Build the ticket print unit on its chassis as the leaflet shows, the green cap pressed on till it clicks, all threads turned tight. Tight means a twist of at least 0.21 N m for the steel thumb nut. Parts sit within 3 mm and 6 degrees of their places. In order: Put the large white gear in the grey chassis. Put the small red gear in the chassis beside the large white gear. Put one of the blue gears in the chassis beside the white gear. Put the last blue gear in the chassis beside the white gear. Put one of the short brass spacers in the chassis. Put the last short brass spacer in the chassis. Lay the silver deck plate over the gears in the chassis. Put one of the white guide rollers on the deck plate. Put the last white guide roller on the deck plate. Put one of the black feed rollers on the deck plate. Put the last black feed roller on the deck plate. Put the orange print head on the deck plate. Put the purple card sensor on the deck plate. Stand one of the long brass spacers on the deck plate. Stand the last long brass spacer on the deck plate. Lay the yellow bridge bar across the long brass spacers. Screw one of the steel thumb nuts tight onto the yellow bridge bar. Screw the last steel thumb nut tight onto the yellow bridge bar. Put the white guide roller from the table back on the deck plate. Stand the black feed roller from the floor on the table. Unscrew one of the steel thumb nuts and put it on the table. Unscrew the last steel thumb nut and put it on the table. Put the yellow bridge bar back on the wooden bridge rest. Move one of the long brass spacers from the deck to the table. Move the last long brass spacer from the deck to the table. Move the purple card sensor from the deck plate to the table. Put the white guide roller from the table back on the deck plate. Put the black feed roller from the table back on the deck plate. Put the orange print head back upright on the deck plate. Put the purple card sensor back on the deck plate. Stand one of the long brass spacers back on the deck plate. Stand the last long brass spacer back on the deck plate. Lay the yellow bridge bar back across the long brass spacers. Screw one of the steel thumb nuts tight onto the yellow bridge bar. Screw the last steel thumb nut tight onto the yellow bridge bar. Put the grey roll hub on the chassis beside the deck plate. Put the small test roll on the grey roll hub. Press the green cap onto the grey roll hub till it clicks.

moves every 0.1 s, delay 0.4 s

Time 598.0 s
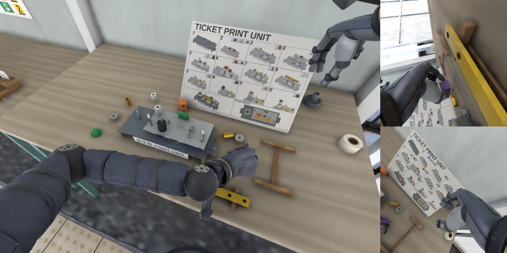C550 R571559338500600500508500600036t515521625i523572625m506573625r490540566l479539559e629537266 L536622325511554583401500513011t515471624i515434626m507455564r490457557l478458552e426598301 E500550

hold
hold
hold
Lt501495499i501506499
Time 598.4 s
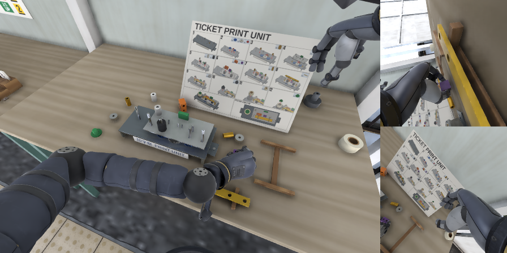C550 R571559338500600500508500600036t515521625i523572625m506573625r490540566l479539559e629537266 L536626325512554583401502513011t515471624i515434626m507455564r490457557l478458552e426599300 E500550

Lt500498500i500502500
Lt500501500i500499500
Lt500502500i500498500
Lt500503500i500497500
Lt500504500i500496500
